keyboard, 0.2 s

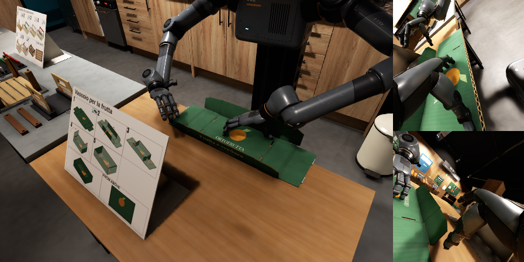R -128 555 714, 26 71 -66, 24 -71 -67, 96, tips 17 -13 122, 29 105 124, 6 106 125, -18 106 121. L 156 641 690, -1 100 -1, 93 0 -38, 96, tips 17 37 106, 32 -130 106, 6 -131 107, -20 -131 104. Base. Camera 642, -4 66 75, 100 7 0

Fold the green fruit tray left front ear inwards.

R> a2 s24 k4 q6 l2
